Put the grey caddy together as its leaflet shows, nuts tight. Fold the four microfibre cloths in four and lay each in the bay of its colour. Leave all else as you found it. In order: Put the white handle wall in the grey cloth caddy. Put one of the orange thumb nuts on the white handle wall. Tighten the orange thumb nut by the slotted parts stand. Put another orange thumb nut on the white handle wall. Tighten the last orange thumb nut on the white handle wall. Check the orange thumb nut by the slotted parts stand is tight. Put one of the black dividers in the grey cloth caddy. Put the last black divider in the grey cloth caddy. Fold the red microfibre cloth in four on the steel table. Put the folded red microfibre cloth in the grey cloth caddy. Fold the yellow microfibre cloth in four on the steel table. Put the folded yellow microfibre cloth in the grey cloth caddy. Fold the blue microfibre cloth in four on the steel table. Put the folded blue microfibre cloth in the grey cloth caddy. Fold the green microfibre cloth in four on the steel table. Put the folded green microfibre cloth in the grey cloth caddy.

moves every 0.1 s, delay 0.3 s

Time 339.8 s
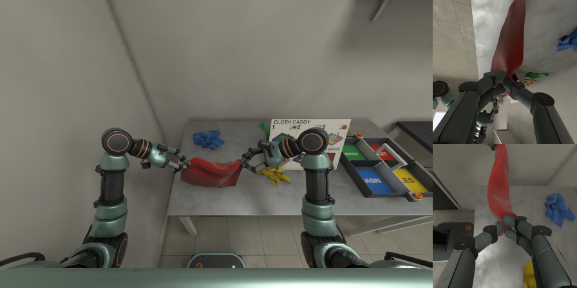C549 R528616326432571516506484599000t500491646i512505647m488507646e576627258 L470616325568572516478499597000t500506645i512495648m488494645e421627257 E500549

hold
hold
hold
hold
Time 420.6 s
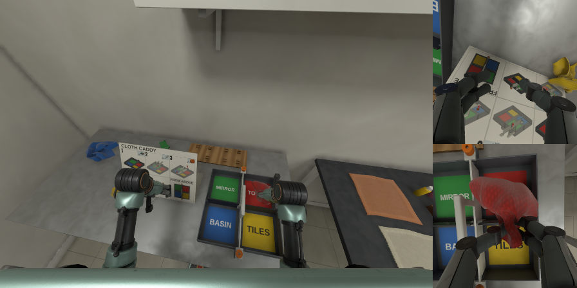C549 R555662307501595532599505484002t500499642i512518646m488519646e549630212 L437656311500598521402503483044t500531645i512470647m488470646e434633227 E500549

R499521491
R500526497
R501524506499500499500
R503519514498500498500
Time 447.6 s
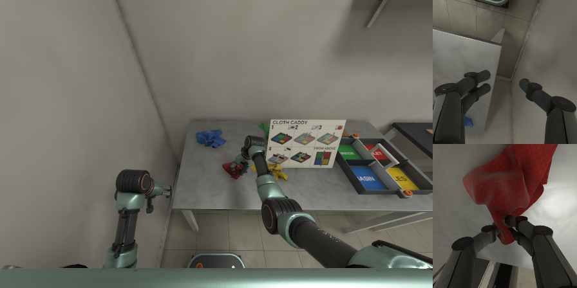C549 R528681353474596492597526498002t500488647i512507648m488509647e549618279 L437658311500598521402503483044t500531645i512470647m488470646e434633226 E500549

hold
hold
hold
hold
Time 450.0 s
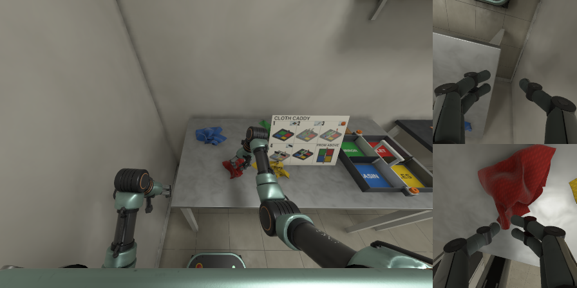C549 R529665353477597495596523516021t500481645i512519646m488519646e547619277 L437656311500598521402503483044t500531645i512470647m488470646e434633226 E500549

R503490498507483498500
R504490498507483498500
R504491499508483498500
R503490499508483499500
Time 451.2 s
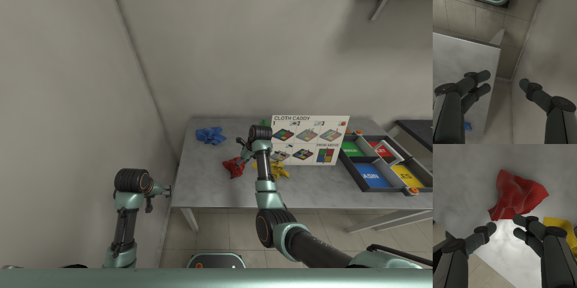C549 R532656353483598509571506571025t500478646i512520646m488521646e544622271 L437656311500598521402503483044t500531645i512470647m488470646e434633226 E500549

R501501499500489499500t500505498i500497499m500497499
R501503500501483498500t500501500i500499500m500498500
R502504500501481497500t500505498i500496499m500497499
R502503500501480497500t500509497i500493498m500493498
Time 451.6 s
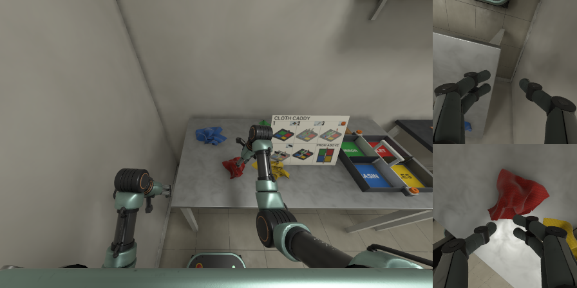C549 R532657353483598508565506575023t500480645i512520646m488520646e545621272 L437656311500598521402503483044t500531645i512470647m488470646e434633226 E500549

R502503499501479498500t500499501i500500501m500500501
R502503499501479498500
R502504499501479498500t500494502
R502503500501479497500
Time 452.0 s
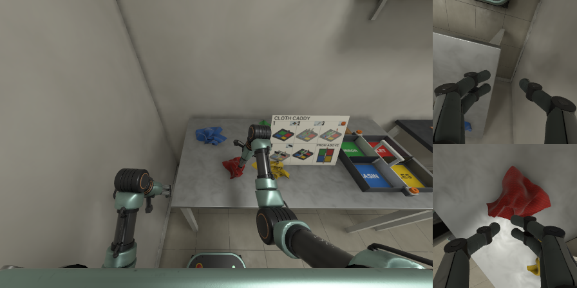C549 R533659353484599504541502591012t500486643i512515645m488515645e545621273 L437656311500598521402503483044t500531645i512470647m488470646e434633226 E500549

R502503500501479497500i500501500m500501500
R501503500501480497500
R501504499501480498500
R501504499501479498500
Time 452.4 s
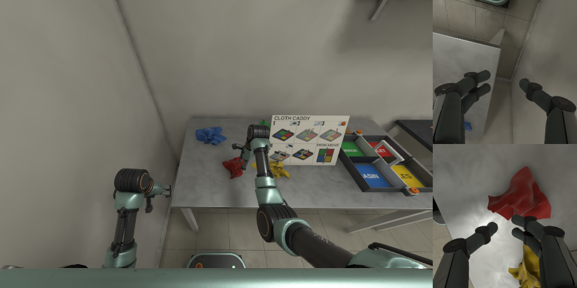C549 R534660353487599501513500599021t500480645i512518647m488518647e545620275 L437656311500598521402503483044t500531645i512470647m488470646e434633226 E500549

R502503499501479498500
R502503499502479497500
R502503499502480497500
R501504499501480497500
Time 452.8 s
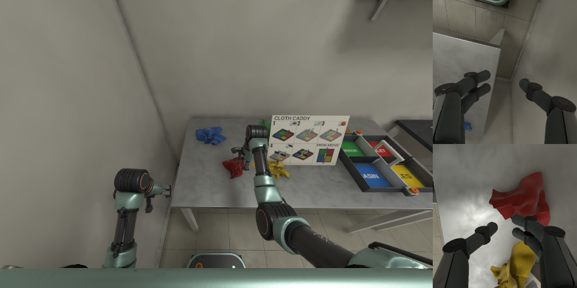C549 R534662353490600499483499599021t500480645i512519647m488519647e544619276 L437656311500598521402503483044t500531645i512470647m488470646e434633226 E500549

R501504500501479498500
R502504500501479498500
R502503499501480497500 L501499500
R502503499501479497500
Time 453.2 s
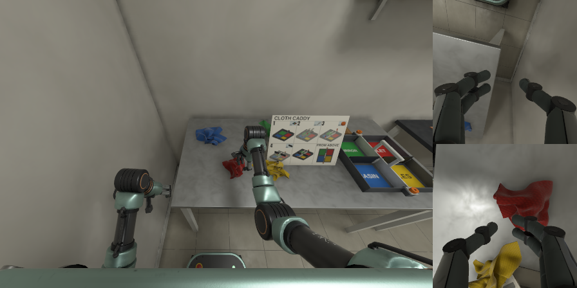C549 R535664353494600499455498589021t500480645i512519647m488519647e543619276 L437656311500598521402503483044t500531645i512470647m488470646e434633226 E500549

R502504499501479498500
R502505499501479498500
R501507499501480498500
R501509500501479499500
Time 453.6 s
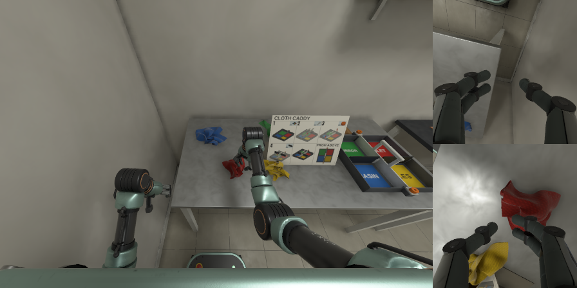C549 R536666354498600499431499572021t500480645i512519647m488519647e542619275 L437656311500598521402503483044t500531645i512470647m488470646e434633227 E500549

R501511500500479500500
R501511500500480500500
R501511500500479500500
R501511500500479500500
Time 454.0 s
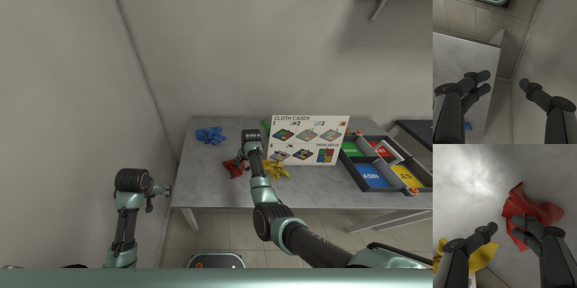C549 R536670354500600499413500549021t500480645i512519647m488519647e543619275 L437656311500598521402503483044t500531645i512470647m488470646e434633227 E500549

R501511500500479500500
R501509500501483501500
R501507499501487501500
R501503499500493500500
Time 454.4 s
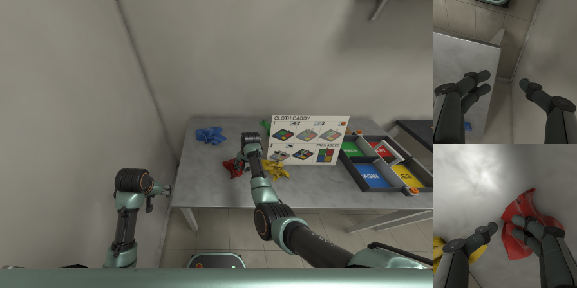C549 R536674354500600499403500525021t500480645i512519647m488519647e543619275 L437656311500598521402503483044t500531645i512470647m488470646e434633227 E500549

hold
hold
hold
R500500499t500499500i500501500m500501500
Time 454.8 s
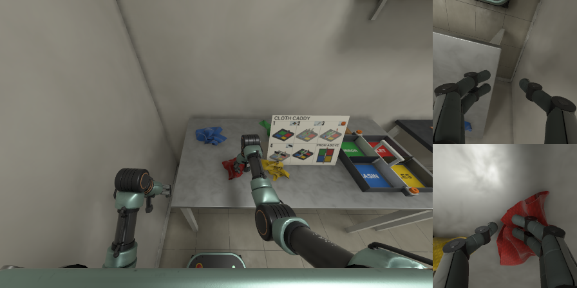C549 R536677354500600499400500509021t500480645i512519647m488519647e544619275 L437656311500598521402503483044t500531645i512470647m488470646e434633227 E500549

R498504499501499501500t500498500i500502500m500502500
R497509499
R497511499500498501500m500501500
R497511499500498501500
R497511500 L500499499
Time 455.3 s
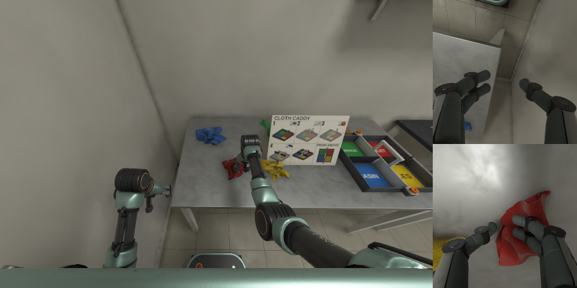C549 R536679354499600500400499508024t500479645i512520647m488520647e544619275 L437656311500598521402503483044t500531645i512470647m488470646e434633227 E500549

R497511499501499501500
R498506500
hold
hold
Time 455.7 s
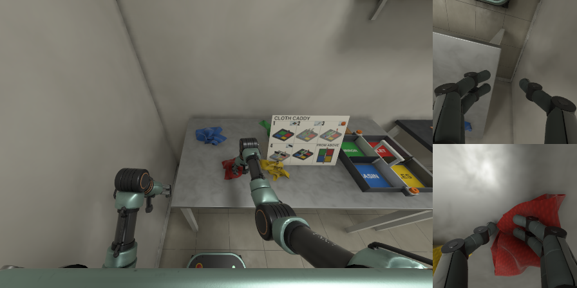C549 R534683355498600500400498506025t500478645i512520646m488520646e544619275 L437656311500598521402503483044t500531645i512470647m488470646e434633227 E500549

Rm500502501
Rt500502500i500499501m500499501
Rt500505500i500497501m500496501
Ri500497501
Rt500505500i500496500m500495500
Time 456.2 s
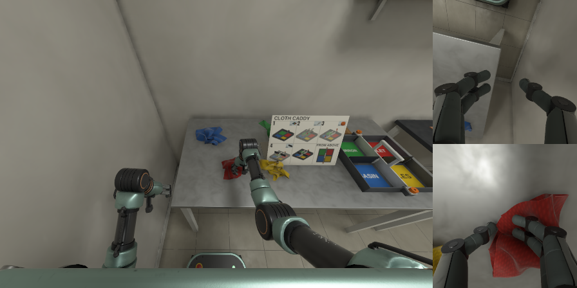C549 R534684355497600501400497506024t500478645i512519646m488519646e544619276 L437656311500598521402503483044t500531645i512470647m488470646e434633227 E500549

Rt500505500i500496500m500495500
Rt500505500i500496500m500495500
Rt500505500i500496501m500495500
Rt500505500i500497501m500495500
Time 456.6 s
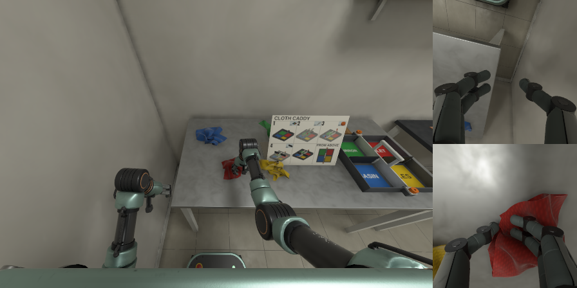C549 R534684355497600501400497506015t500483645i512516646m488515647e544619276 L437656311500598521402504483044t500531645i512470647m488470646e434633227 E500549

Rt500505500i500497501m500496500
Rt500505500i500496501m500496500
Rt500505500i500496501m500495500
Rt500506500i500496500
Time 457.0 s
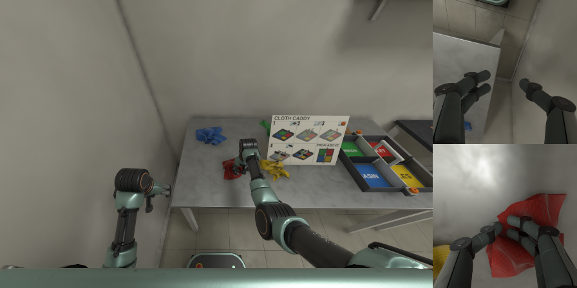C549 R534684355497600501400497506003t500489646i512510646m488509646e544619276 L437656311500598521402504483044t500531645i512470647m488470646e434633227 E500549

Rt500506500i500495500m500495500
Rt500506499i500495500m500494499
Rt500501499i500495500m500499499
Rt500504498i500498499m500497499
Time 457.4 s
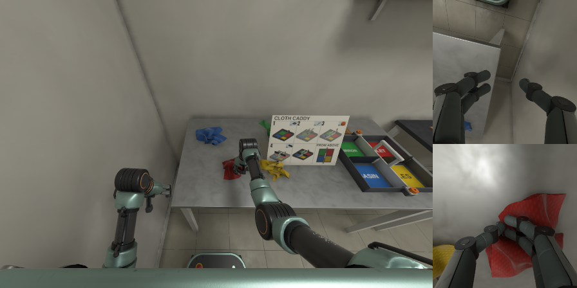C549 R534683355497600501400497506000t500493646i512507647m488506647e544619276 L437656311500598521402504483044t500531645i512470647m488470646e434633227 E500549

Rt500507497i500496498m500494498
Rt500511495i500494497m500492497
hold
hold
Rt500509496i500494498m500493497
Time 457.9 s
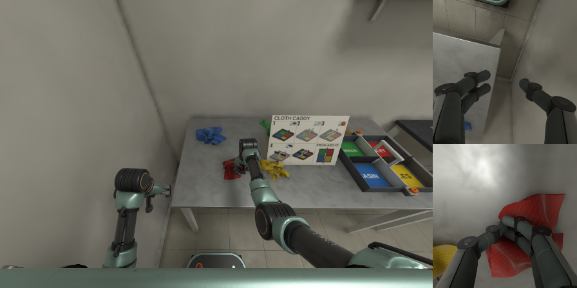C549 R534683355497600501400497506000t500497646i512503646m488505647e544619276 L437656311500598521402503483044t500531645i512470647m488470646e434633227 E500549

Rt500515492i500490495m500488494
Rt500519489i500486493m500485492
Ri500486492m500485492
Rt500518489
hold
R501501498
R502498498499500500500i500486493
R503494497t500517489m500486493
R505489498t500509493i500492495m500493495
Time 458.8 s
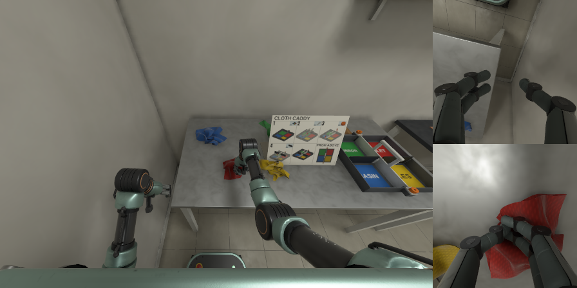C549 R534684355497600501400497506000t500501644i512502645m488501646e544619276 L437656311500598521402503483044t500531645i512470647m488470646e434633227 E500549

R506487498t500500499i500498499m500499499
R507486499500500499500t500484502i500512501m500513501
R508487499499500498500t500480502i500518501m500517501
R508489499t500479502m500518501
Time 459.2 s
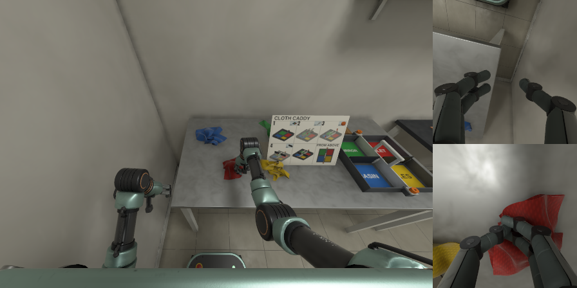C549 R535680354497600500400497506000t500500643i512503645m488501645e544619275 L437656311500598521402503483044t500531645i512470647m488470646e434633227 E500549

R506492499500500499500i500511501m500513501
hold
R501498499
hold
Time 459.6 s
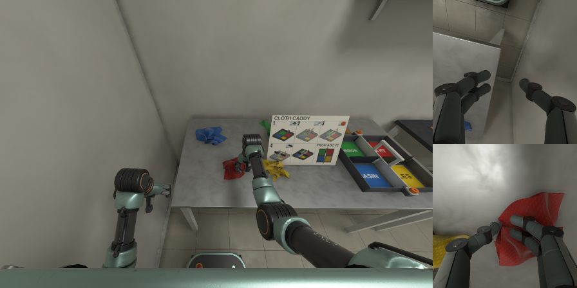C549 R538676354499600499400499506022t500480645i512519646m488518646e545619275 L437656311500598521402503483044t500531645i512470647m488470646e434633227 E500549

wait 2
R496502499500498502500t500499500i500502500m500502500
R491505498501497504500
R488506498501496505500t500499500m500501500
R488506498501496505500
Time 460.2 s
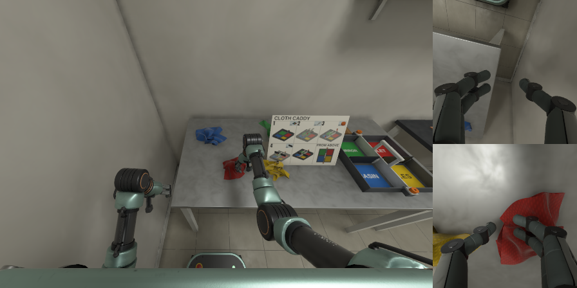C549 R538676354499600499400500506026t500478645i512521647m488521646e545619275 L437656311500598521402503483044t500531645i512470647m488470646e434633227 E500549

R492503499
hold
hold
hold
